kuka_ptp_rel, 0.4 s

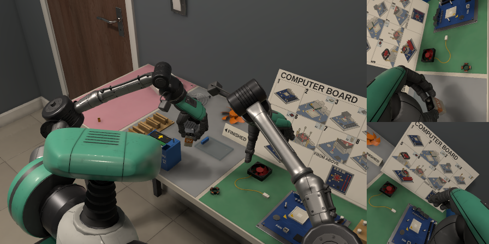R joints 141 43 -86 106 -89 93 -117, 501 -103 279, -1 0 -100, 100 0 -1, 96, tips 15 -12 123, 21 106 124, 4 106 125, -13 107 122, -28 104 102. L joints 109 55 -69 105 93 -84 1, 530 174 159, -3 18 -98, -66 73 15, 20, tips 15 -28 124, 24 -63 125, 6 -63 125, -10 -42 56, -22 -41 51. Torso joints 151. Base. Camera -165 -516 901, 57 59 -58, 70 -71 -3

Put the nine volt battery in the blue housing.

R: PTP_REL {A1 0.13, A2 -0.03, A3 0.08, A4 -0.07, A5 0.07, A6 0.10, A7 -0.04}
L: PTP_REL {A1 4.74, A2 0.67, A3 -4.35, A4 5.05, A5 -10.53, A6 -9.39, A7 22.85}
L: GRIP(4.8)
L: SET_ring({ring_x -0.1, ring_y -1.4, ring_z -0.4})
